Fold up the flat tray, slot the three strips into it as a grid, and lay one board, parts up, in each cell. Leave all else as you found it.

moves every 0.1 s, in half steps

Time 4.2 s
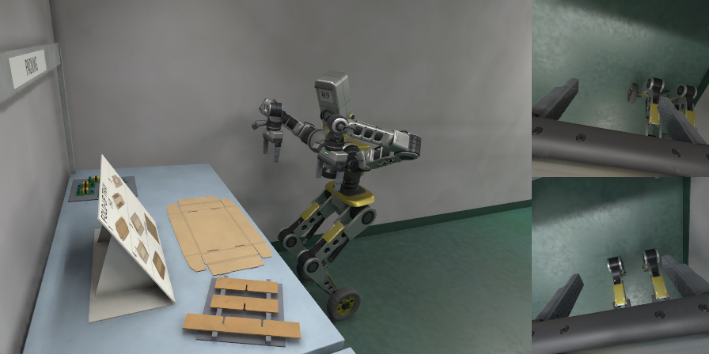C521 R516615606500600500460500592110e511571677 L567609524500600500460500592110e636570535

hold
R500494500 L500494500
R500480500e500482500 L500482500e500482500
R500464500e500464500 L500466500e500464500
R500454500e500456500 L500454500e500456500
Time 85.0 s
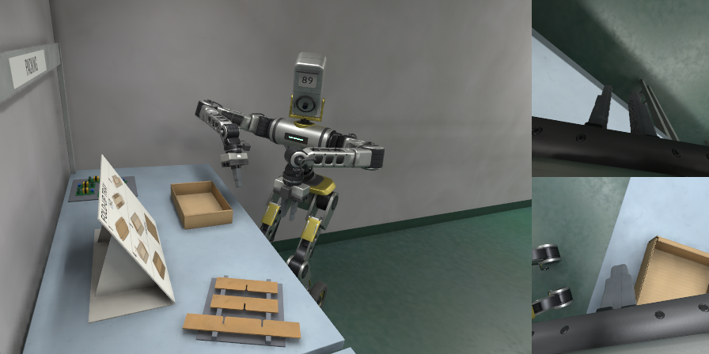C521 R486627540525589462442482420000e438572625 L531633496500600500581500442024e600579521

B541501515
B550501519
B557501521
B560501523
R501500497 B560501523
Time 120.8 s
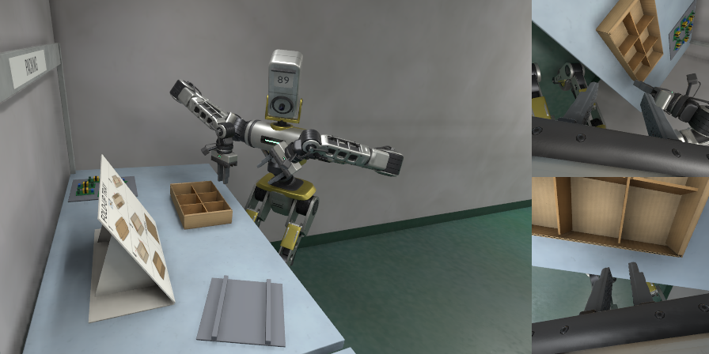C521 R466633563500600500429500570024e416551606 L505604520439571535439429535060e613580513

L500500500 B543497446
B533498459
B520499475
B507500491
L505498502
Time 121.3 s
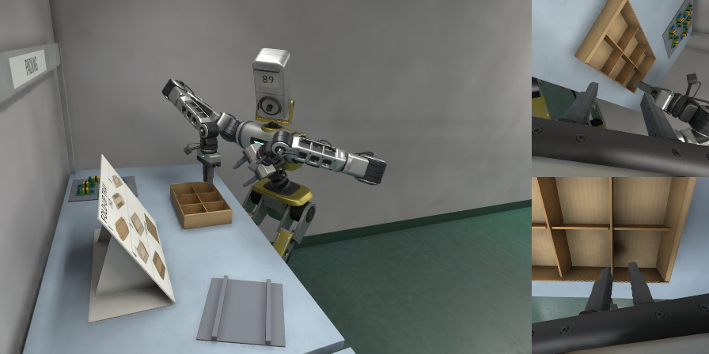C521 R454633560500600500437500578024e408551608 L488605512443571542443430542060e590580490

hold
hold
hold
hold
R457502500500486500505 L520502491486516491500
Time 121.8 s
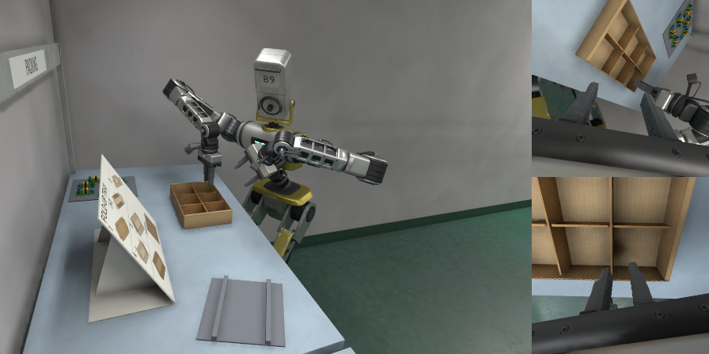C521 R453633560500600500435500576024e408551608 L490605512444572542443431544060e591581491

R411504502500472500509 L543502482469534480500
R385508505500466500500 L558502474455548474500
R378508504500462500505e468562571 L573502463445558468500
R375508503500460500500e476560562 L580500458441562466500
R371508505501460502500e487546548 L575498458443560465500
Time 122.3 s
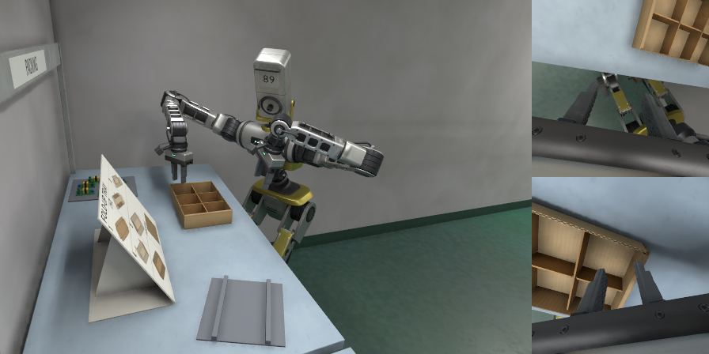C521 R421635560501600500414501550038e399566627 L508605504484597519464477591060e586574490

R371506505499460503500e493534538 L563498465453550471500
R372506502499458503500e492538527 L545498474466536479500
R370508503501458502500 L524498485482520487500
R370508503501460502503
R372506502499460503500
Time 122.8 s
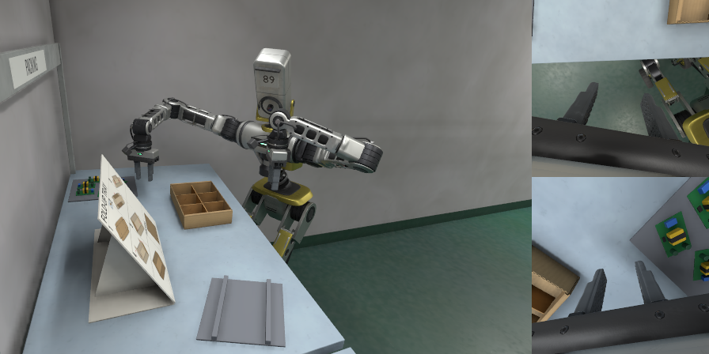C521 R385637561501600500401501514041e397575632 L516604499500600500485500599060e585571490

R377506502499462503500
R394506502499466503500
R419504500499474503500e497500470
R454502499501486502500
hold
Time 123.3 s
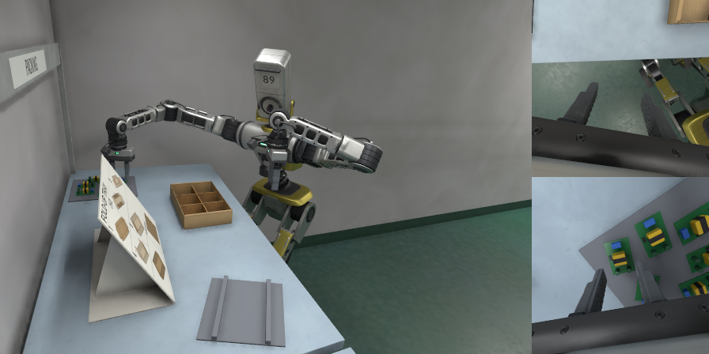C521 R364638561500600500400500491041e396576625 L516604499500600500484500599060e585571490

hold
R499500498498500501500
hold
R500506500
R503536501500498500500
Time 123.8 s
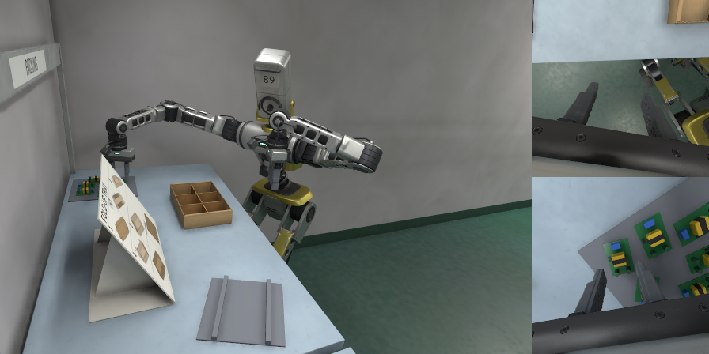C521 R364639561500600500400500490041e396577625 L516604499500600500484500599060e585571490

R503568501
R503564501500498500500
R500540500500498500492
R500518500
hold
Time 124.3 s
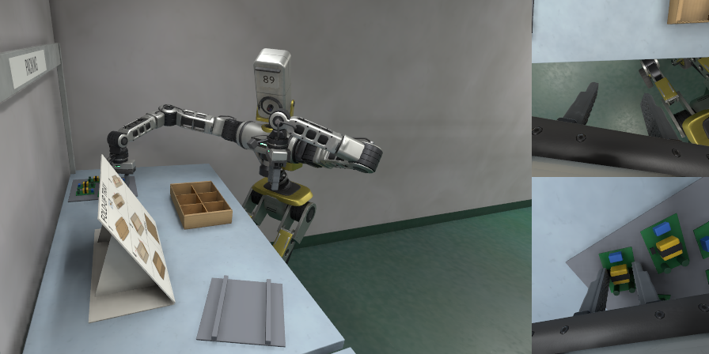C521 R364652561500600500401500489033e395581624 L516604499500600500484500599060e585571490

hold
R500500500500500500467
hold
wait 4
R500498500
R500484500
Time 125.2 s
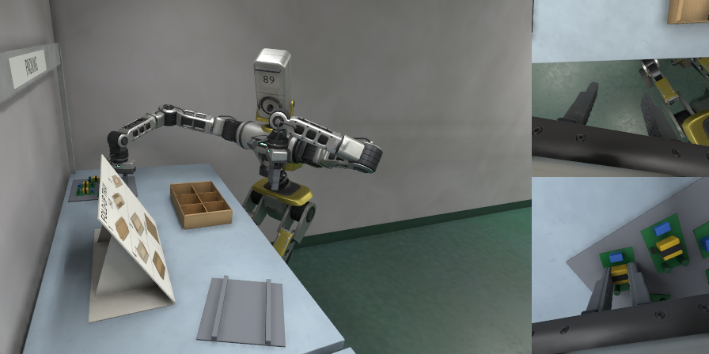C521 R364651561500600500401500489021e395581624 L516604499500600500484500599060e585571490

R502464499
R514436497e506472511
R533418498500496500500e507466517
R570440495500490500500e507476526
R606476491502484499500e505488522
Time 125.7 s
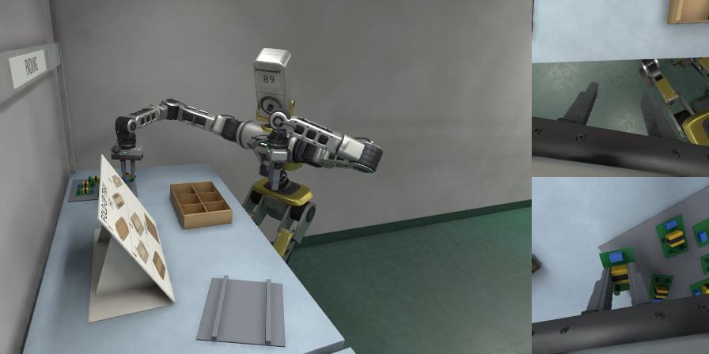C521 R376636560499600499401499484021e397575629 L516604499500600500484500599060e585571490

R621492490502482499500e504492516
R625494488499482498500e504488507
R627496487499484498500
R627496487501484497500
R625496488501482497500
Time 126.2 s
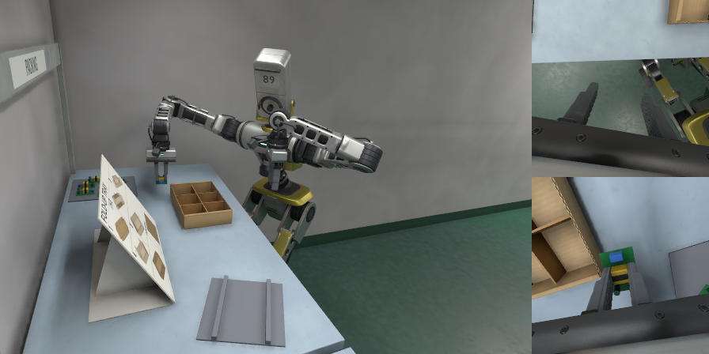C521 R410634558499600500405499468021e398572629 L516604499500600500484500599060e585571490

R621500490501482497500
R599512490499486498500e504482457
R569522493499490498500
R537516496
hold
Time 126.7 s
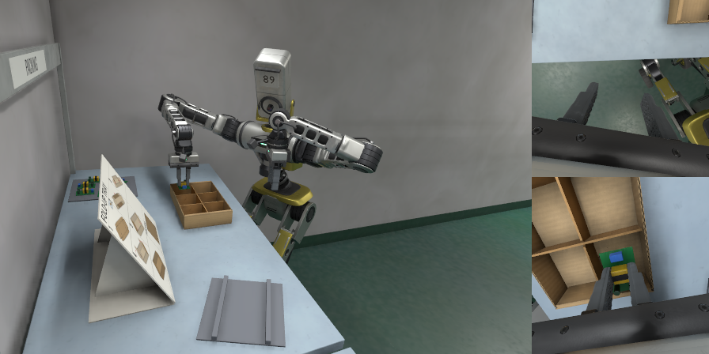C521 R429637556500600500409500459021e398569620 L516604499500600500484500599060e585571490

hold
hold
hold
R500520500
R500542500
R502552499
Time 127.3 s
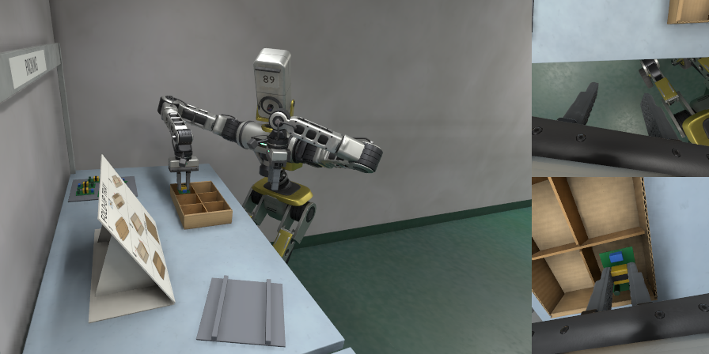C521 R429643556500600500409500459021e398571619 L516604499500600500484500599060e585571490

R502554499
R500546500
R500534500
R500518500
R500506500501500502515
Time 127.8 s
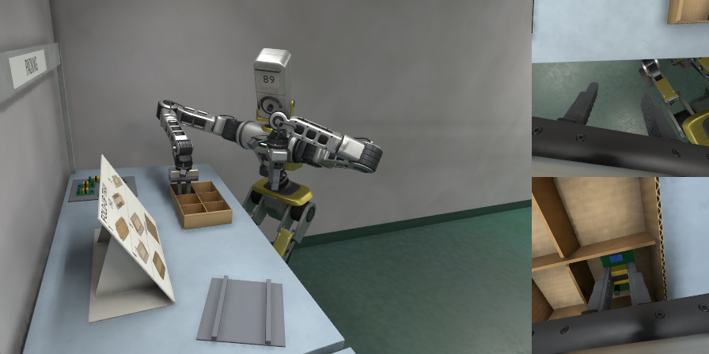C521 R430652556500600500409500459021e397575617 L516604499500600500484500599060e585571490

hold
hold
hold
R500496500
R500486500
R500468500499500498504e505482509
